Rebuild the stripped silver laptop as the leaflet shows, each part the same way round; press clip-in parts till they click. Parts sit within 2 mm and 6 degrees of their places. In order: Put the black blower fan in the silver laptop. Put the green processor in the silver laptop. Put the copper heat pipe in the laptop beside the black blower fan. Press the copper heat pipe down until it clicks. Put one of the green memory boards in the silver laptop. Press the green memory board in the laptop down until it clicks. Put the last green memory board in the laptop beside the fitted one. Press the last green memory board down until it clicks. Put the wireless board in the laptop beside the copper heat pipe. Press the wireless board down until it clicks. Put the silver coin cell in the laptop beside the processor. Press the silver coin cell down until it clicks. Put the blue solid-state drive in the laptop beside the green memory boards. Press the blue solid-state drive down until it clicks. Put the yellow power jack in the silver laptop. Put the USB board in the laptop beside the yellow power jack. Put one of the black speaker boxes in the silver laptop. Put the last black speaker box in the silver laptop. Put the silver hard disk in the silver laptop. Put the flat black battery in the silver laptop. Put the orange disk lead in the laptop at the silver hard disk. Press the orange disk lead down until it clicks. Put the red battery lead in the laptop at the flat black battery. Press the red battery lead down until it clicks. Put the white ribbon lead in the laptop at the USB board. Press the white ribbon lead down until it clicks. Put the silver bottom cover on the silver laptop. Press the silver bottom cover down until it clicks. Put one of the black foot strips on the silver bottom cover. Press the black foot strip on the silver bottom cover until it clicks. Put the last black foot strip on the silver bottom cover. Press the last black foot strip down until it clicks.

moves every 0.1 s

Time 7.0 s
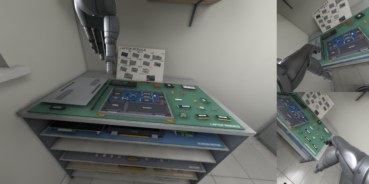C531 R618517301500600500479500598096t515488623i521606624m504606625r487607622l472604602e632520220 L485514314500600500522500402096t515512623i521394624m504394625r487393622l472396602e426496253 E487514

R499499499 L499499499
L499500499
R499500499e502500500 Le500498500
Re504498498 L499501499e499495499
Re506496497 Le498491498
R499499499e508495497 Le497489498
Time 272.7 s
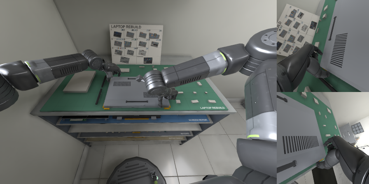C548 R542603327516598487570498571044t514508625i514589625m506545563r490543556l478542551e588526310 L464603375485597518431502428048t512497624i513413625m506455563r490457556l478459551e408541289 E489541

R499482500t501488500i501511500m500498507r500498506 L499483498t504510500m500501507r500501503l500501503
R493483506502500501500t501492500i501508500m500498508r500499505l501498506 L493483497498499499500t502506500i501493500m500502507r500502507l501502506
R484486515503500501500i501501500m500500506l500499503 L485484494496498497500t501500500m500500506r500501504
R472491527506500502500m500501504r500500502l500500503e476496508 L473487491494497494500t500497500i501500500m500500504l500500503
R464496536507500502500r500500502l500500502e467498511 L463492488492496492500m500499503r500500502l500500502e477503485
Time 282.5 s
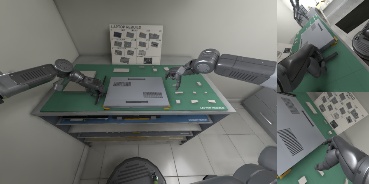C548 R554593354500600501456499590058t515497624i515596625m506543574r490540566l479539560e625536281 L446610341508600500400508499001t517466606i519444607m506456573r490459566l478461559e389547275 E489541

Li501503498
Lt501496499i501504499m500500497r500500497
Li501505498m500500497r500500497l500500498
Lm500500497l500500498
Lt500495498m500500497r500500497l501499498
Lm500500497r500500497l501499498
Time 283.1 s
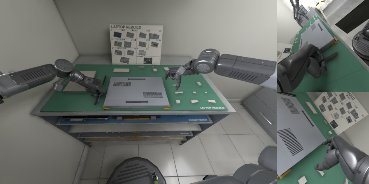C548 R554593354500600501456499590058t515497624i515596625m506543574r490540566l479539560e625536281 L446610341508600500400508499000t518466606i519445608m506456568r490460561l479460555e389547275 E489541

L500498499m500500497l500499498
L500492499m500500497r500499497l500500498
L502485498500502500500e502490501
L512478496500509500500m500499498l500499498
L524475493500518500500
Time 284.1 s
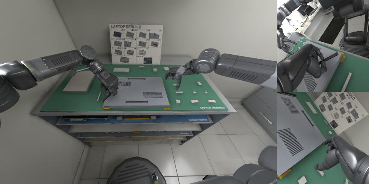C548 R554592354500600501456499590058t515497624i515596625m506543574r490540566l479539560e625536281 L470599335507600495419508559001t517465606i519445608m506455563r490458556l478459551e410543290 E489541

L554495486500541500500e567502525
L553496486500540500500e572502521
L553497486500540500500e573511514
L548501487500537500500e571514508
L541506488500531500500e565511503
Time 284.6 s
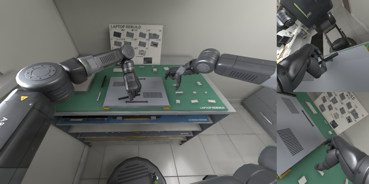C548 R554592354500600501456499590058t515497624i515596625m506543574r490540566l479539560e625536281 L496598328502600492475509596000t517465606i519445608m506455563r490458556l478459551e444546299 E489541

L526511492501520500500
L512514495501510500500
L502510498
hold
R499499499
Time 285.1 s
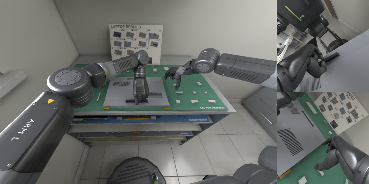C548 R554592354500600501456499590058t515497624i515596625m506543574r490540566l479539560e625535281 L503603326501600492494508599000t517465606i519445608m506455563r490458556l478459551e455549299 E489541

hold
hold
L499500499
L499501499500499500500
L499502499
L500502499
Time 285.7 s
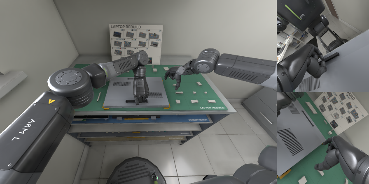C548 R554592354500600501456499590058t515497624i515596625m506543574r490540566l479539560e625536281 L504603326501600492493508599000t517465606i519445608m506455563r490458556l478459551e455550299 E489541

hold
L499501498
L499501498
hold
L499499499
hold
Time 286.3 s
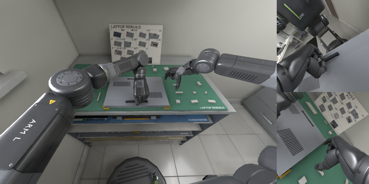C548 R554592354500600501456499590058t515497624i515596625m506543574r490540566l479539560e625536281 L504604326501600492493508599000t517465606i519444608m506455563r490458556l478459551e455550299 E489541

hold
L499499499t500497499i500502499
Lt500501500i500501500
Li500499500
L499497498t500502500i500498500
L499494498t500503500i500497500
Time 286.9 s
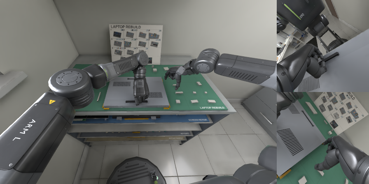C548 R554592354500600501456499590058t515497624i515596625m506543574r490540566l479539560e625536281 L504604326501600492493508599003t517466606i519443608m506455563r490458556l478459551e455550299 E489541

L499492498t500504500i499494500m500501504r500501502l500501502
L499493492498500500500t500502500m500501507r500501506l500502505
L498496487496500499500m500501507r500501506l500501504
L498500488496500499500t500499500m500500506r500501503
L499504494m500501503r500500502l501500502
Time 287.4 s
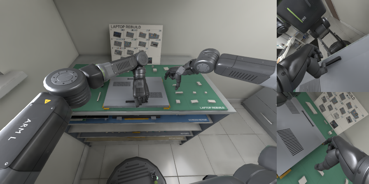C548 R554592354500600501456499590058t515497624i515596625m506543574r490540566l479539560e625536281 L503602323501599488493512599007t517469606i518437608m506457572r490460562l478460556e453550299 E489541

L499509498m500500502r500500502
L499513499m500500502r500499503
L499514498r500500502l500500502
L500516497t501502503r500500502
L500515497
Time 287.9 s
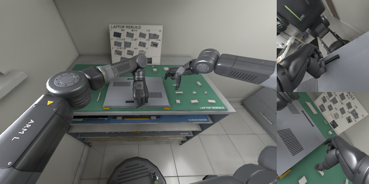C548 R554593354500600501456499590058t515497624i515596625m506543574r490540566l479539560e625536281 L503605324502599489493512599003t517465601i518437608m506457574r490459565l478460558e453552299 E489541

Lt501505507l501500501
L500506495t501506509
L500498495t501507510
L500491496t501507509
L499486497t501507507
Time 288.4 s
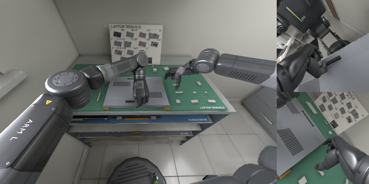C548 R554593354500600501456499590058t515497624i515596625m506543574r490540566l479539560e625536281 L504603323501599488493512599006t518468607i518437608m506457574r490459566l479460559e453551299 E489541

L499482498
L499480498t500500499
L499483498t499497496
L499487499t499496496
L499493499
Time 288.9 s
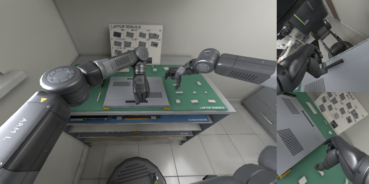C548 R554592354500600501456499590058t515497624i515596625m506543574r490540566l479539560e625536281 L503596323501599488493512599008t517469607i518437608m506457574r490459566l479460559e452548299 E489541

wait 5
L499499498
hold
hold
hold
L497497500500495500500
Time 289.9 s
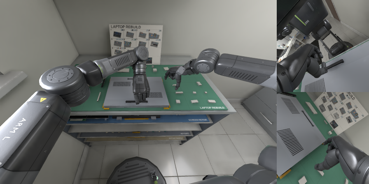C548 R554592354500600501456499590058t515497624i515596625m506543574r490540566l479539560e625536281 L503595323501599487493513599007t517469607i518437608m506457574r490459566l479460559e452548299 E489541

L494496503500488500500e488496500
L489496507500479500500e477495500
L485497510500471500500
L482499512500464500500
L480500513501461500500
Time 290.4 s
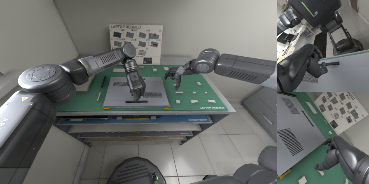C548 R554593354500600501456499590058t515497624i515596625m506543574r490540566l479539560e624536281 L498595327505599489456512589007t517469607i518437608m506457574r490459566l479460559e438547299 E489541

L480499513501459500500e446498489
L481499513500458500500e448496486
L481499513500458500500e451495483
L481499514500458500500e454494480
L480499514501458500500e457490478
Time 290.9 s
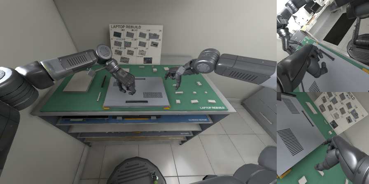C548 R554593354500600501456499590058t515497624i515596625m506543574r490540566l479539560e625536281 L489595335510599495408511538007t517469607i518437608m506457574r490459566l479460559e413545292 E489541

L481500513501459500500e463489479
L481499514500458500500e468483478
L482499514500458500500e476477480
L482499514500458500500e483469481
L482500513501459500500e494458485
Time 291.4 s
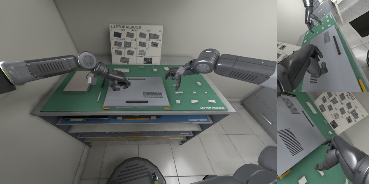C548 R554593354500600501456499590058t515497624i515596625m506543574r490540566l479539560e625536281 L480595342510599503406510468007t517469607i518437608m506457574r490459566l479460559e398535282 E489541

L483499513500460500500
L485498512500463500500
L488498510500469500500
L490498507500477500500e545447496
L491499506500482500500e543460498
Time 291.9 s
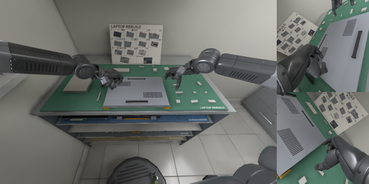C548 R554592354500600501456499590058t515497624i515596625m506543574r490540566l479539560e625536281 L474595348506600508438510422007t517469607i518437608m506457574r490459566l479460559e410508277 E489541

L491499505500484500500e533474499
L492500504500484500500e516489500
L491500505499481500500e497505502
L488500510500472500500e480522506
L484499514500463500500e476533511
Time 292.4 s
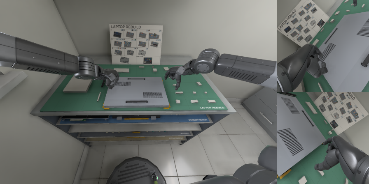C548 R554593354500600501456499590058t515497624i515596625m506543574r490540566l479539560e625536281 L470596351504600508461509408007t517469607i518437608m506457574r490459566l479460559e414505278 E489541

L482498516501458500500e483535514
L481498515500458500500e494536518
L481500514499457500500e508527519
L481500514499458500500e521514518
L482500514500458501500e531509519
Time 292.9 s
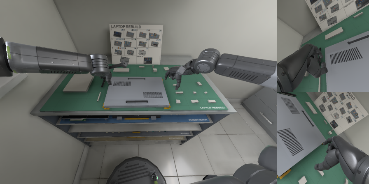C548 R554592354500600501456499590058t515497624i515596625m506543574r490540566l479539560e625536281 L461595359498600508530508405007t517469607i518437608m506457574r490459566l479460559e414519285 E489541

L482499515500458501500e527521521
L481500515500458500500e524531521
L480501514499458500500
L480501514499459500500
L482501514500460501500
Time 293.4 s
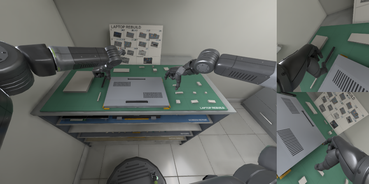C548 R554593354500600501456499590058t515497624i515596625m506543574r490540566l479539560e625536281 L451596368493600503589507455007t517469607i518437608m506457574r490459566l479460559e428531295 E489541

L485504513500464500500
L487507511501469500500e541537512
L489512507501478500500e533537508
L492518502500487501500e522532503
L495514500
